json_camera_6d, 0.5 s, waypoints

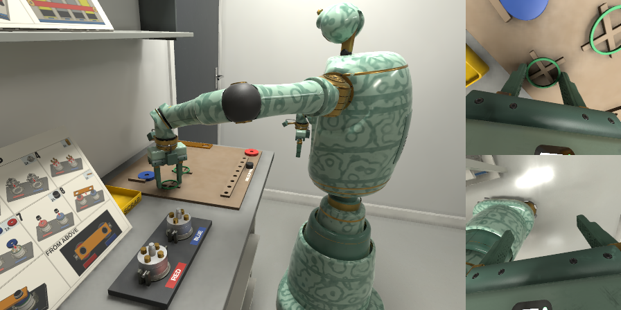R 340 -23 1530, -3 92 39, 22 -38 90, 110. L -204 86 945, -3 92 39, 85 -18 49, 57. Base. Camera 1331, 3 -92 -39
{"right": {"position": [0.340, -0.023, 1.530], "rotation": [-0.975, -0.112, 0.194, 0.222, -0.377, 0.899], "gripper": 0.110}, "left": {"position": [-0.204, 0.086, 0.945], "rotation": [-0.518, -0.346, 0.782, 0.855, -0.180, 0.486], "gripper": 0.057}, "base": [0.000, 0.000, 0.000]}

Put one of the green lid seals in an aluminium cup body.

{"right": {"position": [0.340, -0.023, 1.530], "rotation": [-0.975, -0.112, 0.194, 0.222, -0.377, 0.899], "gripper": 0.110}, "left": {"position": [-0.202, 0.063, 0.930], "rotation": [-0.489, -0.351, 0.799, 0.872, -0.169, 0.460], "gripper": 0.047}, "base": [0.000, 0.000, 0.000]}
